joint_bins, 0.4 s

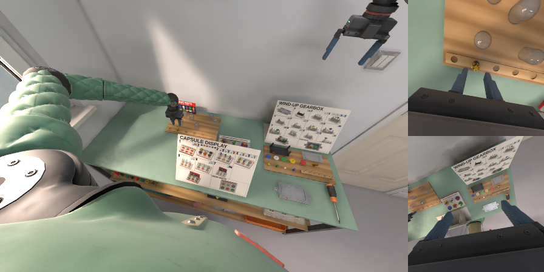R joints 105 44 -93 90 -80 97 -133, 851 -252 594, 0 0 -100, 0 -100 0, 110. L joints 76 64 -109 98 78 -60 47, 699 473 87, 0 0 -100, 14 -99 0, 37. Torso joints 866. Base. Head 22 52. Camera 135 31 837, 56 23 -79, 37 -93 0

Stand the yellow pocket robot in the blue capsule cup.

128 128 128 128 128 128 128 255 126 127 128 126 128 130 131 86 128 128 128 128 128 128
